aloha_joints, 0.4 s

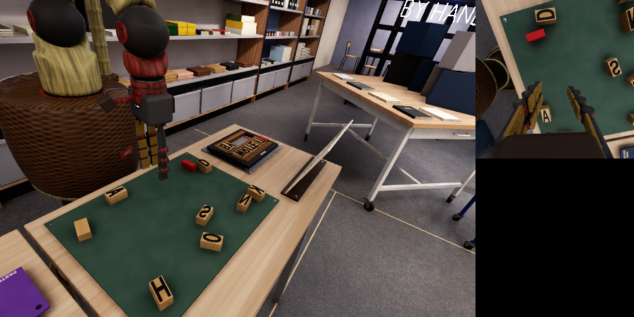R joints 23 3 39 105 1 33 -87, 451 -177 80, 0 1 -100, 88 -47 0, 51. Torso joints 255. Base. Camera 745 -567 411, -21 82 -53, 94 32 12
[0.407, 0.058, 0.672, 1.835, 0.022, 0.574, -1.510, 0.39, 0.255, 0.000, 0.000, 0.000]

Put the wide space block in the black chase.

[0.652, 0.122, 0.660, 1.766, 0.001, 0.589, -1.661, 0.39, 0.255, 0.000, 0.000, 0.000]
